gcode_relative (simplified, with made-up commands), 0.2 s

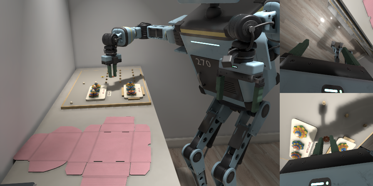R 390 -499 90, 0 0 -100, -99 -13 0, 22. L 450 394 214, 0 0 -100, 0 -100 0, 110. Base. Camera 1064 824 491, -52 -79 -33, -83 55 -2

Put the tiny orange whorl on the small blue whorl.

T1 G91 G1 X-12.1 Y45.8 Z0.1 A-0.5 B-0.1 C-3.3 S18.3
